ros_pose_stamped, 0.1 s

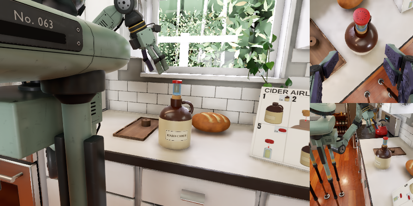R 562 -121 332, 38 -34 -86, -66 -75 0, 80. Base. Camera -143 -344 338, 93 30 -19, 31 -95 3
pose: {position: {x: 0.5617, y: -0.1209, z: 0.3315}, orientation: {x: 0.902, y: -0.342, z: 0.246, w: 0.093}}
gripper: {position: 0.0797}
base: {forward: 0.0000, left: 0.0000, turn_left: 0.000}

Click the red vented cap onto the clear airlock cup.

finished: true
